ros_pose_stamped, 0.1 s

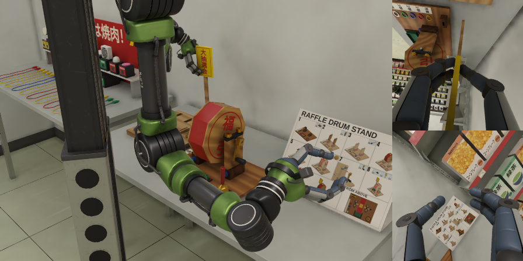R 433 -420 421, 97 25 -4, 14 -69 -71, 42, tips 0 -30 145, 12 29 147, -12 29 147. L 315 657 317, 31 -55 -77, 83 55 -7, 2, tips 0 9 145, 12 -10 146, -12 -10 146. Base. Camera 43 -1184 905, 12 90 -43, 99 -15 -3
right_pose: {position: {x: 0.4335, y: -0.4198, z: 0.4209}, orientation: {x: -0.697, y: 0.192, z: -0.600, w: 0.344}}
right_gripper: {position: 0.0422}
right_thumb: {thumb_x: 0.0000, thumb_y: -0.0305, thumb_z: 0.1450}
right_index: {index_x: 0.0115, index_y: 0.0286, index_z: 0.1466}
right_middle: {middle_x: -0.0115, middle_y: 0.0290, middle_z: 0.1469}
left_pose: {position: {x: 0.3154, y: 0.6570, z: 0.3169}, orientation: {x: 0.435, y: 0.835, z: -0.186, w: 0.282}}
left_gripper: {position: 0.0020}
left_thumb: {thumb_x: 0.0000, thumb_y: 0.0091, thumb_z: 0.1445}
left_index: {index_x: 0.0115, index_y: -0.0099, index_z: 0.1464}
left_middle: {middle_x: -0.0115, middle_y: -0.0101, middle_z: 0.1464}
base: {forward: 0.0000, left: 0.0000, turn_left: 0.000}

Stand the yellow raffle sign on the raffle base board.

right_pose: {position: {x: 0.4334, y: -0.4195, z: 0.4211}, orientation: {x: -0.696, y: 0.192, z: -0.600, w: 0.344}}
right_gripper: {position: 0.0420}
right_thumb: {thumb_x: 0.0000, thumb_y: -0.0304, thumb_z: 0.1451}
right_index: {index_x: 0.0115, index_y: 0.0286, index_z: 0.1465}
right_middle: {middle_x: -0.0115, middle_y: 0.0295, middle_z: 0.1470}
left_pose: {position: {x: 0.2954, y: 0.6029, z: 0.2868}, orientation: {x: 0.433, y: 0.828, z: -0.185, w: 0.305}}
left_gripper: {position: 0.0000}
left_thumb: {thumb_x: 0.0000, thumb_y: -0.0095, thumb_z: 0.1346}
left_index: {index_x: 0.0115, index_y: 0.0069, index_z: 0.1386}
left_middle: {middle_x: -0.0115, middle_y: 0.0060, middle_z: 0.1385}
base: {forward: 0.0000, left: 0.0001, turn_left: 0.000}
